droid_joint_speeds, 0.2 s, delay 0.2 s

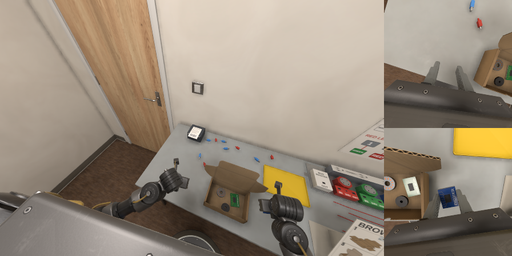R joints -9 18 -19 121 24 -94 -8, 381 -291 927, 27 -10 -96, 12 -98 14, 39. L joints 2 22 -45 123 5 -94 43, 383 153 946, 37 1 -93, 0 -100 -1, 40. Torso joints 943. Base. Camera 127 21 1641, 68 18 -71, 26 -97 0

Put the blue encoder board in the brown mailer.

[0.50, -0.03, -0.91, -0.15, -0.24, -0.22, 1.41, 0.72, 0.00, 0.00, 0.00, 0.00, 0.00, 0.00, 0.00, 0.64, 0.000, 0.000, 0.000, 0.00]
